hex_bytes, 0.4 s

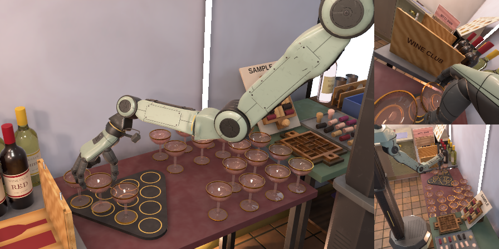R -274 764 1115, 0 100 0, -93 0 -36, 77, tips 20 8 149, 31 104 150, 8 104 150, -13 51 67. Base. Camera 1638, 1 45 89, 100 -2 0

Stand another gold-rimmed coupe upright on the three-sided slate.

7F67FA8A280080080074B8017ED801800800800800800800800800800800800800
